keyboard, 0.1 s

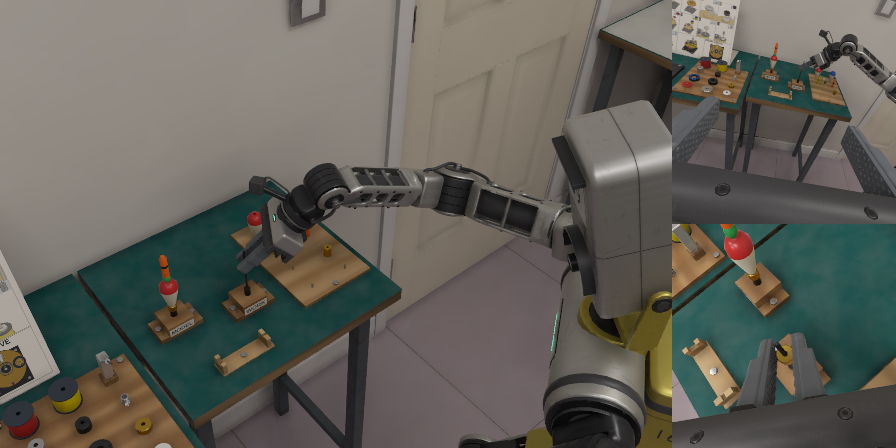R -147 886 904, -68 73 -11, -16 0 99, 15. L 166 675 345, -60 23 76, 78 -1 62, 110. Base. Camera 998, 1 66 75, 100 -1 0

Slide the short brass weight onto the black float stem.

R> f12 x6
